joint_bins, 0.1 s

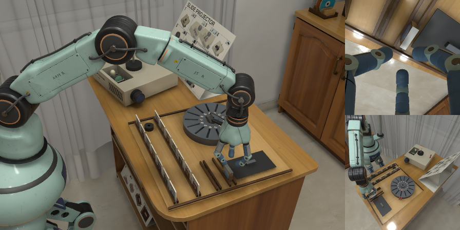R joints 30 43 66 5 62 -29, 521 -317 105, -1 -1 -100, 100 -6 -1, 30, tips 0 -23 147, 20 11 146, -20 11 146. Torso joints 239. Base. Camera 9 -994 918, 33 72 -61, 91 -42 0

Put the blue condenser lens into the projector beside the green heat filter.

128 128 128 128 128 128 53 128 128 128 128 128 128 128 128 128 128 128 128 128
